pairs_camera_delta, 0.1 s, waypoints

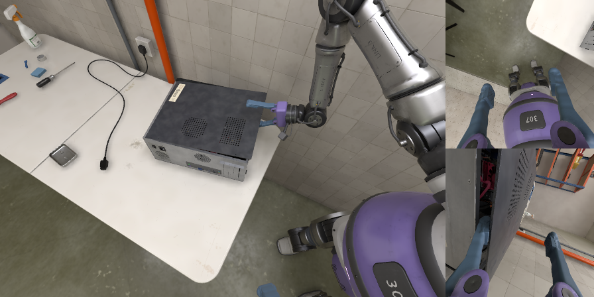R 111 -123 755, -92 -5 39, -30 -55 -78, 100. L 82 272 294, 0 51 86, -21 -84 50, 100. Camera 1571, 0 -51 -86

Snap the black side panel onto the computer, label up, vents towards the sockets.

R: position x=+7 y=+1 z=-1 rotation rx=-0.9 ry=+2.6 rz=-1.6 | L: position x=+0 y=+1 z=+0
